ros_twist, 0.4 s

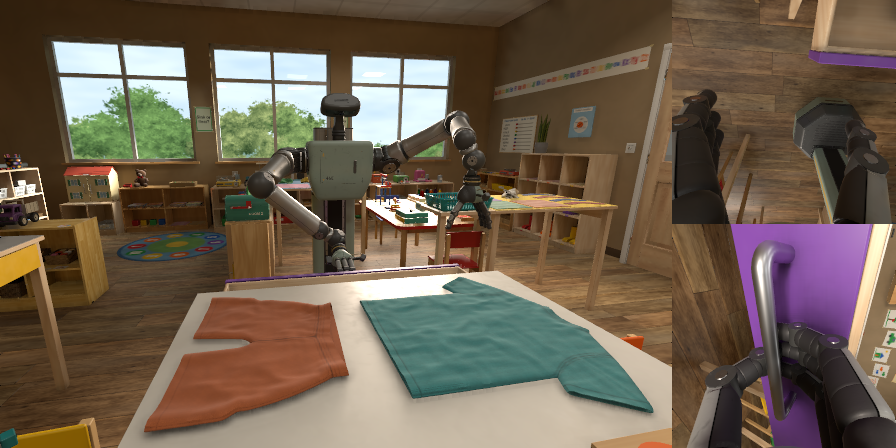R 580 -64 700, 89 1 -46, 46 3 89, 0, tips 0 -9 142, 23 -6 141, 0 3 143, -23 -6 141. L 540 398 886, 0 0 -100, 0 -100 0, 126, tips 0 76 145, 23 -74 147, 0 -74 147, -23 -74 147. Base. Camera 1619 -282 1167, -96 17 -23, 17 99 0

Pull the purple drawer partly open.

right_twist: {linear: {x: -0.028, y: -0.002, z: -0.002}, angular: {x: 0.00, y: 0.00, z: 0.00}}
right_gripper: {position: 0.020}
right_thumb: {thumb_x: 0.000, thumb_y: -0.091, thumb_z: 0.034}
right_index: {index_x: 0.000, index_y: 0.075, index_z: 0.016}
right_middle: {middle_x: 0.000, middle_y: 0.075, middle_z: 0.016}
right_ring: {ring_x: 0.000, ring_y: 0.074, ring_z: 0.016}
left_twist: {linear: {x: 0.002, y: 0.000, z: -0.001}, angular: {x: 0.00, y: 0.00, z: 0.00}}
left_gripper: {position: 0.126}
left_thumb: {thumb_x: 0.000, thumb_y: 0.000, thumb_z: 0.000}
left_index: {index_x: 0.000, index_y: 0.000, index_z: 0.000}
left_middle: {middle_x: 0.000, middle_y: 0.000, middle_z: 0.000}
left_ring: {ring_x: 0.000, ring_y: 0.000, ring_z: 0.000}
cmd_vel: {linear: {x: 0.001, y: 0.000}, angular: {z: 0.001}}
